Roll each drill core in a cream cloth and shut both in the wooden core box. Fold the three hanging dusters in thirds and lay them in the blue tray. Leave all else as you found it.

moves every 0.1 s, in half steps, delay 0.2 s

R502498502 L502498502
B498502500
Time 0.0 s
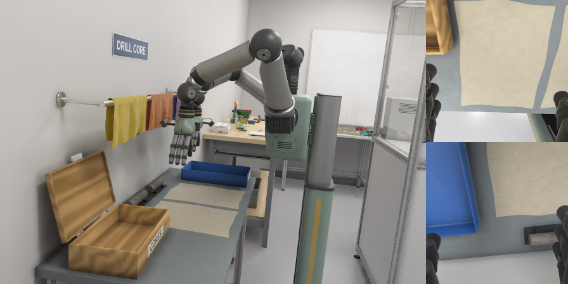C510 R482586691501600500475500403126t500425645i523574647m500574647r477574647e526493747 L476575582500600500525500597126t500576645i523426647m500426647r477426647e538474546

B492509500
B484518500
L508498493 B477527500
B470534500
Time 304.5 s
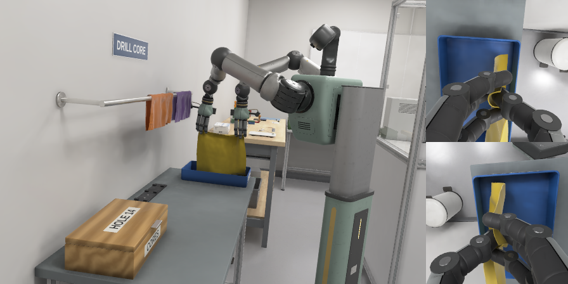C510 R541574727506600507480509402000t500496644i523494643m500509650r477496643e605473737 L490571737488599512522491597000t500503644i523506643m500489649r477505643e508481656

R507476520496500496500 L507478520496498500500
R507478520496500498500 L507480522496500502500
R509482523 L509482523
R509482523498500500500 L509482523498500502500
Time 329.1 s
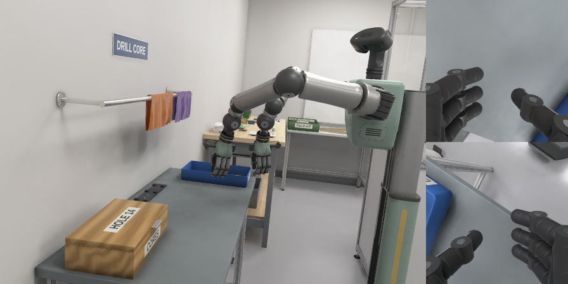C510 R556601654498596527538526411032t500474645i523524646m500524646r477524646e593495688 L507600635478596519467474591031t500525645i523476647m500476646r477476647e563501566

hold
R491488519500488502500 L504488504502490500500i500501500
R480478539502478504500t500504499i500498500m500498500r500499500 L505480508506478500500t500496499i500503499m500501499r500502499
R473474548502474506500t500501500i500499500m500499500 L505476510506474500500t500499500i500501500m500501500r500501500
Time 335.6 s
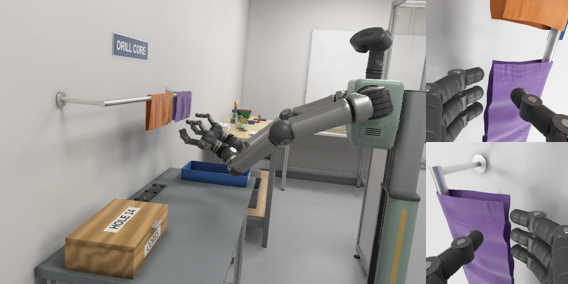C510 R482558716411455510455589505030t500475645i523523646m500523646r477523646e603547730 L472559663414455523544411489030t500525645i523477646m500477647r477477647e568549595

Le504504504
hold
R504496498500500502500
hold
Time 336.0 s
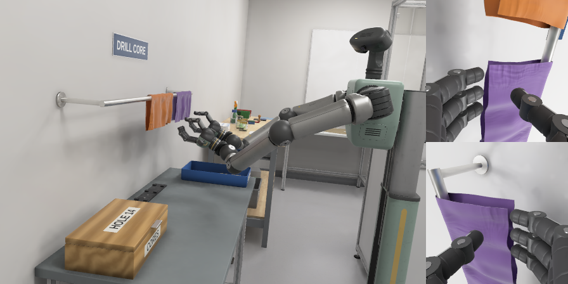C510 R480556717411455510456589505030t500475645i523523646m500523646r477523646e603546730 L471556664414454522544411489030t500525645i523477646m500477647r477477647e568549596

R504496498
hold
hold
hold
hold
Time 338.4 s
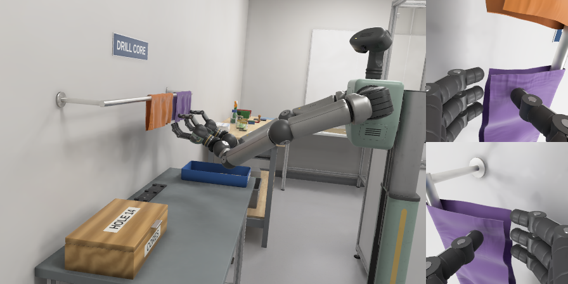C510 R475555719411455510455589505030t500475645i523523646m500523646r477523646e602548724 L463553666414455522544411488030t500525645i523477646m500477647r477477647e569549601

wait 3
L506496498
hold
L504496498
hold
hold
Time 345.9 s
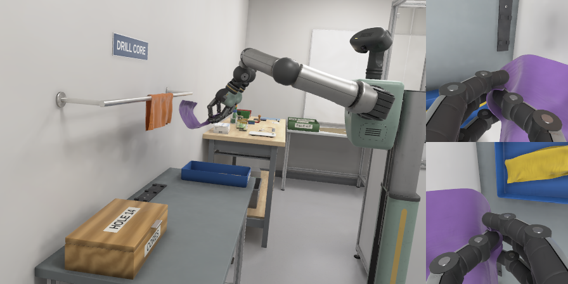C510 R513548709452587509586549484000t500493645i523494643m500509650r477497644e607493744 L502547657452587512415451521000t500504645i523503644m500489649r477506644e564492582

R543500491497502484500e505474490 L543500489497500484500e510472503
R545502491497502486500e507472490 L543500489497500484500e508474504
R543500489497502486500e507472490 L543500489497498486500e508476506
R543500489497502484500e505474488 L543500489495498486500e510476507
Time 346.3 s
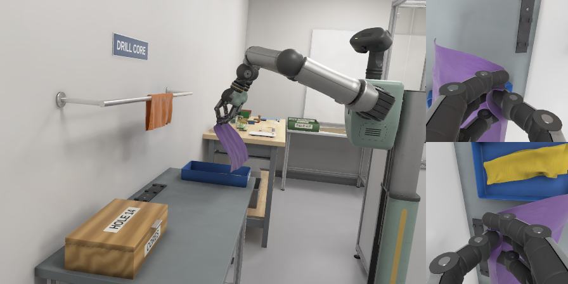C510 R523549707463592508591538481000t500493645i523494643m500509650r477497644e608487743 L511547654463592509410462521000t500504645i523503644m500489649r477506644e566484582

R541502490497502486500e503476488 L541500488495500486500e510478507
R537502492497502488500e502482492 L535500490497500486500e508480504
R522500495498500492500e500492492 L520500493e504490504
L508498498
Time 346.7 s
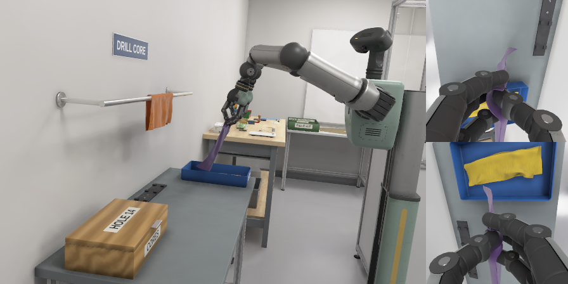C510 R531549704472596506594528479000t500493645i523494643m500509650r477497644e611481742 L520548652473596506406472521000t500504645i523503644m500489649r477506644e568479582

hold
hold
hold
hold
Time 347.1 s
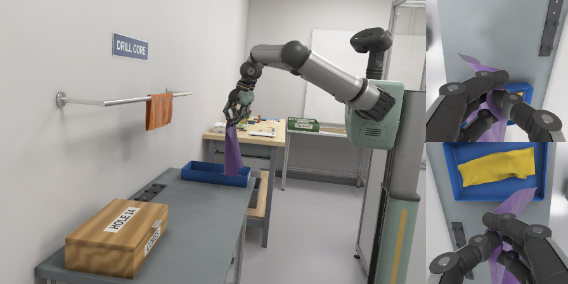C510 R533550704475597506594526479000t500493645i523494643m500509650r477497644e611479742 L521548652475597506406474521000t500504645i523503644m500489649r477506644e569477582

L504500498
L502502498
hold
R502498500
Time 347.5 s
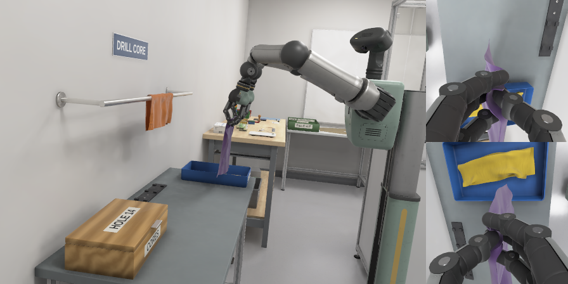C510 R533549704475597506594526479000t500493645i523494643m500509650r477497644e611479742 L521548652475597506406474521000t500504645i523503644m500489649r477506644e569477582

hold
hold
hold
hold
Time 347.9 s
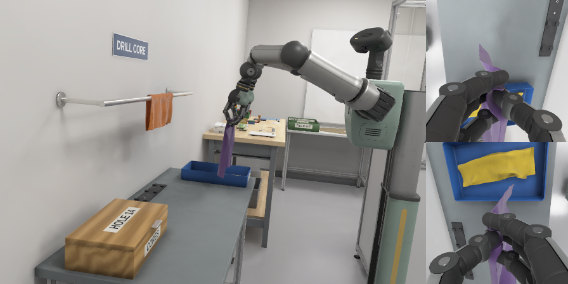C510 R533550704475597506594526479000t500493645i523494643m500509650r477497644e611479742 L521548652475597506406474521000t500504645i523503644m500489649r477506644e569477582

hold
hold
hold
hold
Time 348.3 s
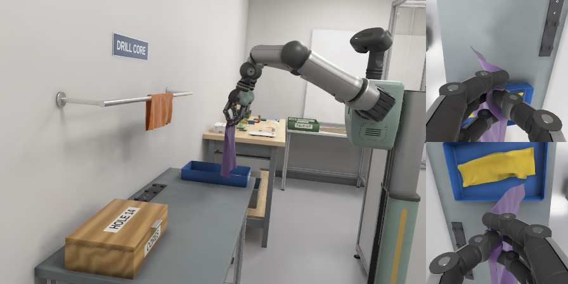C510 R533549704475597506594526479000t500493645i523494643m500509650r477497644e611479742 L521548652475597506406474521000t500504645i523503644m500489649r477506644e569477582

hold
hold
hold
hold
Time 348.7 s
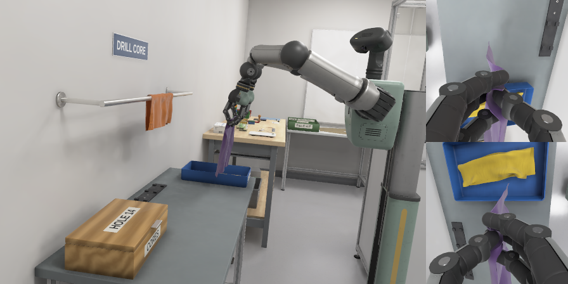C510 R533549704475597506594526479000t500493645i523494643m500509650r477497644e611479742 L521548652475597506406474521000t500504645i523503644m500489649r477506644e569477582

hold
hold
hold
hold
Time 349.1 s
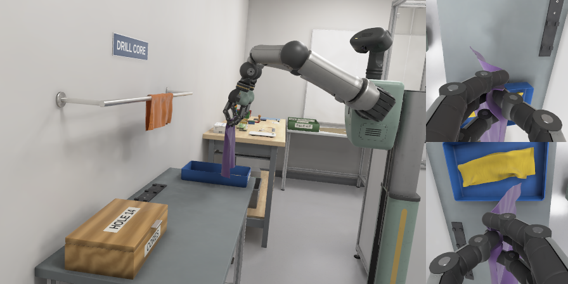C510 R533549704475597506594526479000t500493645i523494643m500509650r477497644e611479742 L521548652475597506406474521000t500504645i523503644m500489649r477506644e569477582

hold
B503502495
B508506484
B515510470
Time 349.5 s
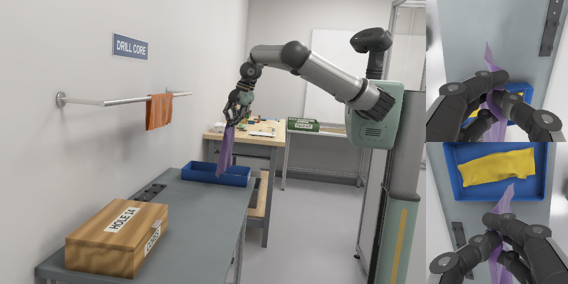C510 R533549704475597506594526479000t500493645i523494643m500509650r477497644e611479742 L521548652475597506406474521000t500504645i523503644m500489649r477506644e569477582

B521514458
B527517447
B532520438
B535522431
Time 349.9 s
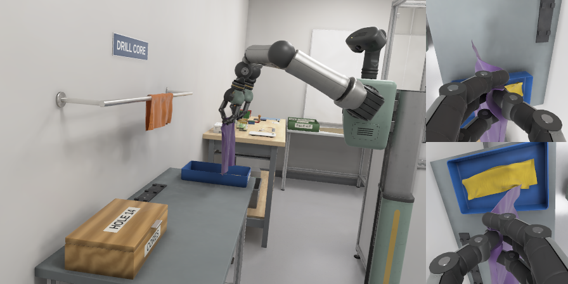C510 R532549716476597508592526470000t500493645i523494643m500509650r477497644e613480744 L515548665475597509408474531000t500504645i523503644m500489649r477506644e558477589

B537524427
B538524425
B538523426
B536522429
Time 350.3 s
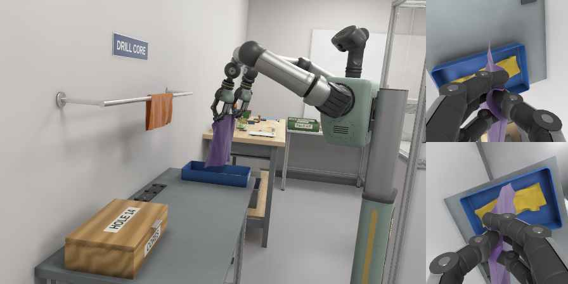C510 R535550740478597513583526451000t500494645i523494643m500509650r477497644e619480751 L507548694478597513417474549000t500504645i523503644m500489649r477506644e534477610

B533520436
B528518444
B523515454
B516511467
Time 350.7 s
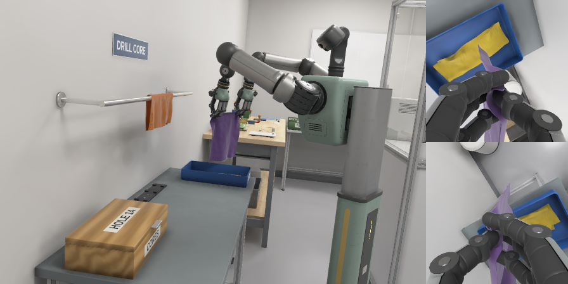C510 R542550764481597517572526435000t500494645i523494643m500509650r477497644e628479757 L505549724481597517429474565000t500504645i523503644m500489649r477506644e514477636

B510507481
hold
hold
hold
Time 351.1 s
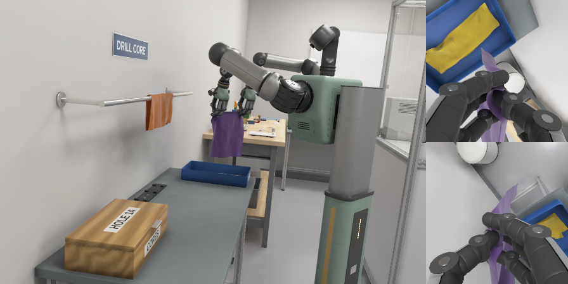C510 R546550773483597519566526429000t500494645i523494643m500509650r477497644e632479759 L507548737483597519435474571000t500504645i523503644m500489649r477506644e506477651

hold
hold
R500500500
hold
